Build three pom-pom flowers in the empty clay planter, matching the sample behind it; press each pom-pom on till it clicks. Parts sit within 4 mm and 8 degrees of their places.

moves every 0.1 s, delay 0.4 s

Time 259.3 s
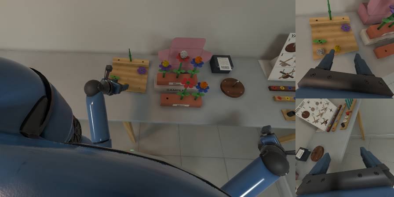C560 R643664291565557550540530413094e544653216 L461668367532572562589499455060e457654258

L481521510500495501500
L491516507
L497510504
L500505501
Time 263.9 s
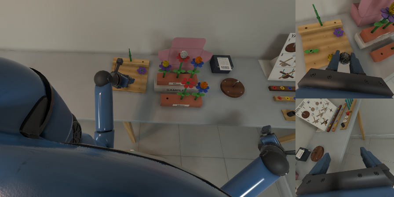C560 R643664291565557550539530413094e544653216 L475666375538573556583501444033e455654268

L546479481500514500500
L546479481500514500500
L546478481500513499500
L546478481499513499500
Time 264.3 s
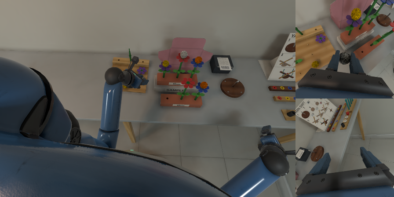C560 R643664291565557550539530413094e544653216 L498655365549573547569500427033e456654270

L547480482499513500500
L546483486500511500500
L540488492500508499500
L531493498500505499500
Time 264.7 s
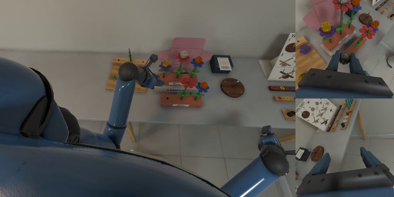C560 R643664291565557550539530413094e544653215 L518646357558573536553500415033e460654277

L520498501500503500500
L510500502
L504500502
L502500501
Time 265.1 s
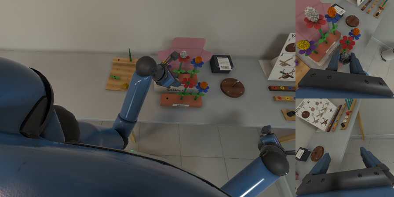C560 R643664291565557550539530413094e543653215 L537640352563573527540500408033e468651285

hold
L501500500
hold
hold
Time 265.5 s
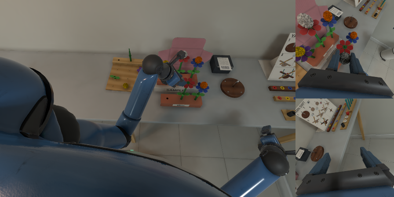C560 R643664291565557550540530413094e544653215 L541640352563573526538500408033e471650288

L508500504
L517501508
L524502510
L526502511
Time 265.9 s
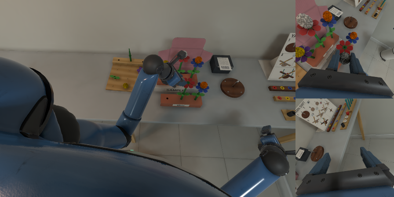C560 R643664291565557550540530413094e544653215 L542640352563573526538500408033e471650288

L519505507
L508508503
L502508501
L499506500
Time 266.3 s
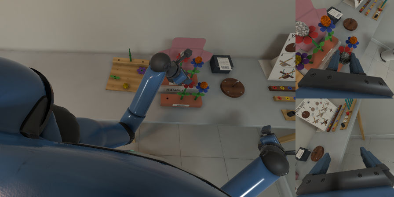C560 R643664291565557550540530413094e544653215 L548640355563573526538500408033e475649291

L499504499
L500501500
hold
hold
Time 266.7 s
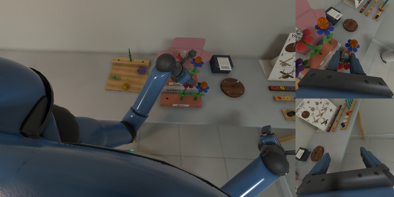C560 R643664291565558550539530413094e543653215 L554643358563573526538500408033e477648292

L500504500
L500509500
L499511499
L499516499
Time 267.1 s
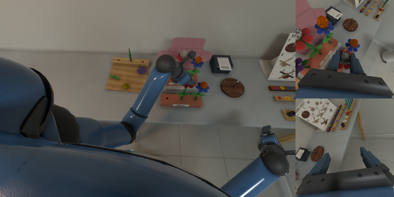C560 R643664291565557550539530413094e543653215 L554644357563573526538500408033e476648291

L500520500
L500523501498500502500
L501524502
L501523502
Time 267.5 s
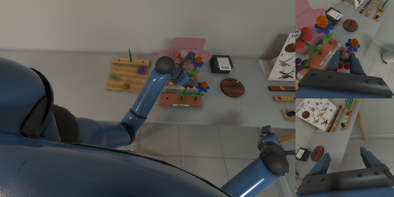C560 R643664292565557550540530413094e544653216 L554645358564572527538501408033e476649291

L501516502
L501508502
L502501502
L501495501
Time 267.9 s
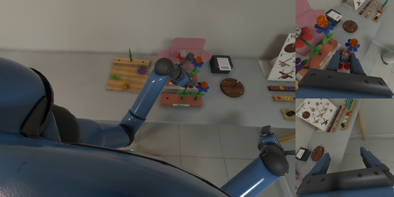C560 R643664292565557550540531413094e544653217 L554646359565570528538502408033e475649291

L500493500
hold
hold
L499500499
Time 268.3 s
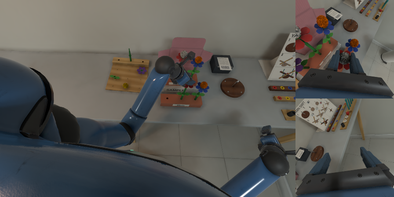C560 R643664291565557550540530413094e544653215 L554645358564572527538500408033e475649291

hold
hold
L499504500
L499506499500500500522
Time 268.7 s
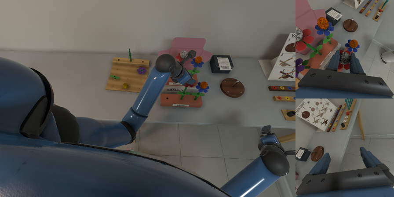C560 R643664291565557550540530413094e544653216 L554643358563573526538500408033e476648292

L499505499
hold
L500501500499500501500
hold
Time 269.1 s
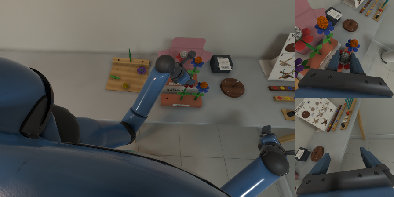C560 R643664291565558550540530413094e543653215 L554644357563573526538500408033e476648291

hold
hold
hold
L490495496
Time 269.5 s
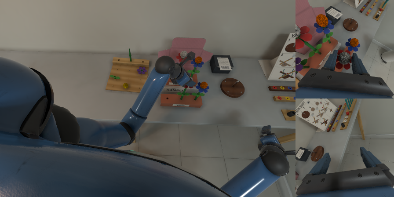C560 R643664291565557550540530413094e544653216 L554646357563573526538500408053e476648291

L478490492
L466485490500499500500
L457484492500498500479
L454489506500495499500
L455495523500492499500
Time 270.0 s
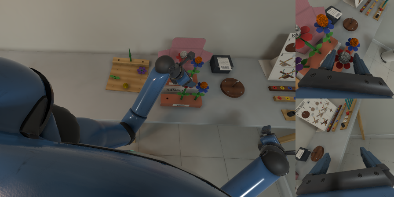C560 R643664291565557550540530413094e544653215 L553645357563573526538500408055e475649291

L458500533500490500500
L461503537501489500500
L461504538501489499500
L461504537501489499500
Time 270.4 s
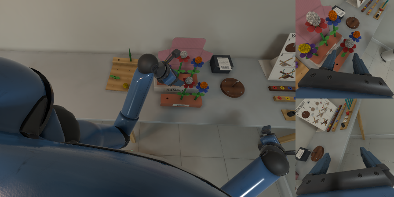C560 R643664291565557550540530413094e544653216 L535639355563572529542500409045e468651288

L461506536501489500500
L461508537501489500500
L461510537501489499500
L462513536501489499500
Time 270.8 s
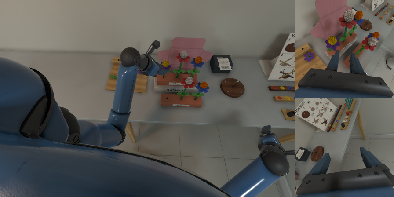C560 R643664291565558550540530413094e543653215 L516640371558571539556500417034e464650291

L462515535501489500500
L463516535501489500500
L463518535501490500500
L463520534501490500500
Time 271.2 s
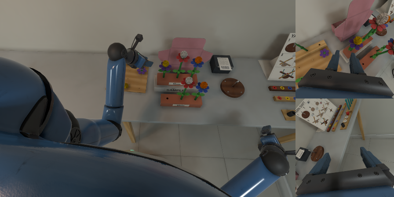C560 R643664291565557550540530413094e544653216 L501642385553571547567500426034e460649295

L464521534501489500500
L465522534501490500500
L469524535502491500500
L475526535501491500500
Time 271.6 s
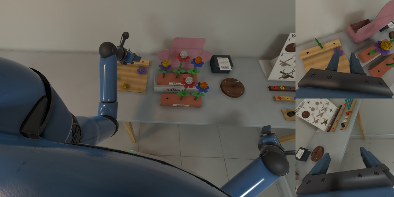C560 R643664291565557550540530413094e544653215 L482651403544570557579500439034e456648299

L486524530501494500500
L496520523501497500500
L502514514
L504507507
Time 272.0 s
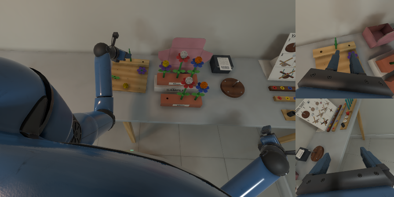C560 R643664291565557550540530413094e544653215 L467661418536568564587500451034e452645305

L503503503
L502501502
hold
hold
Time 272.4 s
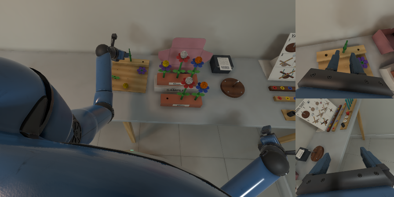C560 R643664291565557550540530413094e544653215 L463669428532568566590500456034e451642311

L500500500
hold
L500501500
L502505504
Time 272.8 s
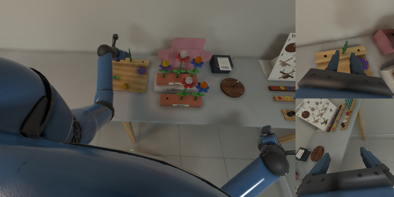C560 R643664291565557550540530413094e544653215 L464671429532568566590500456034e452642312

L505509510500500500494
L507511514
L508511515
L507507515
L506504513
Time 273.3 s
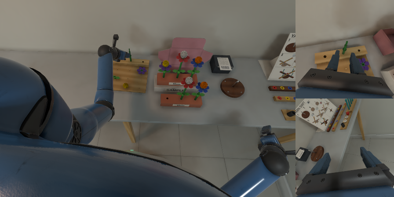C560 R643664291565557550540530413094e544653216 L465672431532568566590500456034e452641312

L504502508
L503501505500499500472
L502501503
L501500502500500500500
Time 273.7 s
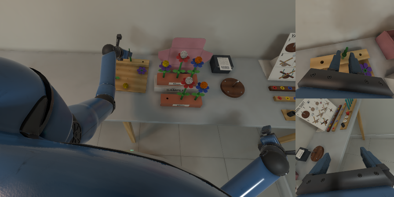C560 R643664291565557550540530413094e544653215 L467676437532568566590500456028e453638318

hold
hold
L499490500
L500480500
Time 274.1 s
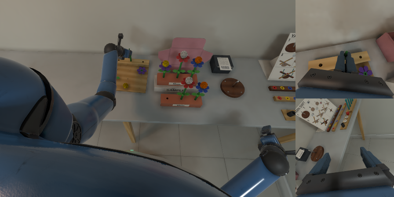C560 R643664291565557550540530413094e544653216 L469677440532568566590500457008e453636321

L500472500
L501468497
L504466489500502500500
L508468480500504500500
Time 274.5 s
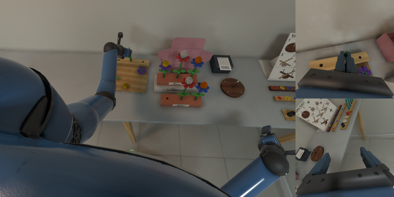C560 R643664291565557550540530413094e544653215 L469674440532568566590500457008e453636321

L514476468500507500500
L518485457500509500500
L520490452500509499500
L521491450500510499500
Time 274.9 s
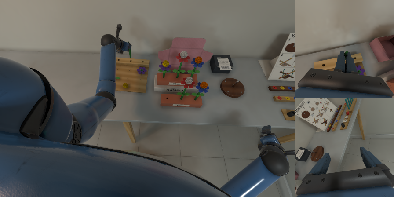C560 R643664291565557550540530413094e544653215 L470662438532568566590500456008e454636320

L521494449500510500500
L522496449500510500500
L522498450499510500500
L521500449499511500500
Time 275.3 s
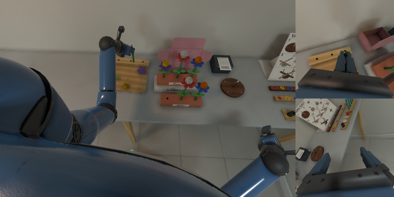C560 R643664291565557550539530413094e544653215 L477654421540568562584500446008e455643310

L521503449500511499500
L521505449500510499500
L521507449500510500500
L521509450500510500500
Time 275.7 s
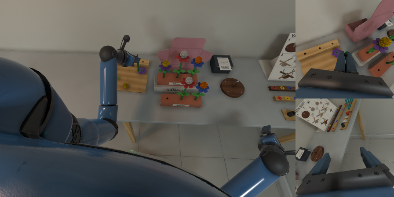C560 R643664291565557550539530413094e544653215 L487651396549568555574500433008e456649295

L521511450499510499500
L521512450499510499500
L522512452500510500500
L523512456500509500500
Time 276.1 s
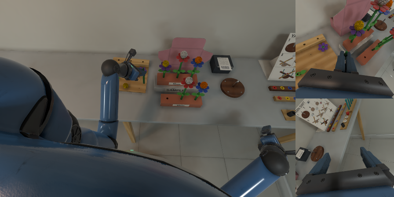C560 R643664291565557550539530413094e544653215 L496654374557567547564501423008e457653279

L524511468500507500500
L523509482500505499500
L517506494
L510504501499501500500
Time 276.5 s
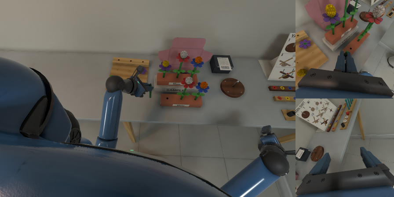C560 R643664291565557550539530413094e544653215 L504658355562567540553500415008e455654261

L506501503
L503500502
hold
hold
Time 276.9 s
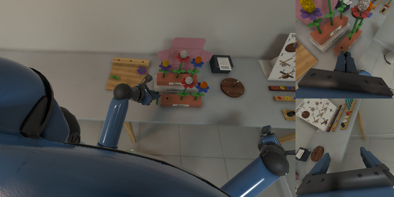C560 R643664291565557550539530413094e544653216 L514662345565567535547500412008e452654255

L508501506
L517502513
L523502518
L525503520
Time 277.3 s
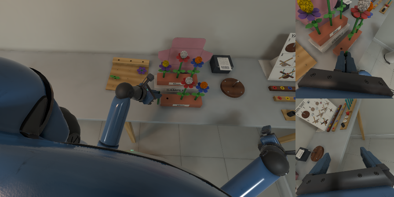C560 R643664291565557550540530413094e544653215 L515663346565568534546500411008e452654257

L525504519
L522505516
L512506509
L503508503
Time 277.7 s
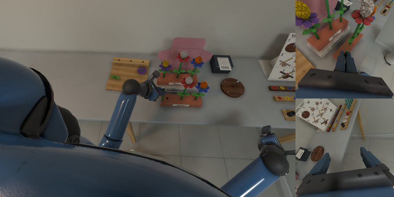C560 R643664291565557550540530413094e544653215 L523664352565568534546500411008e454654263

L500508500
L499507499
L500504500
L500501500
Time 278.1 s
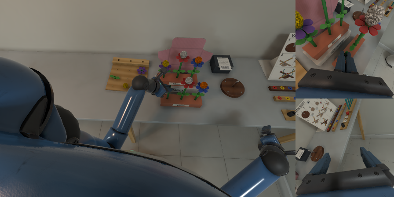C560 R643664291565558550539530413094e543653215 L531666358565568534546500411008e458654271

hold
hold
L500505500
L500511500
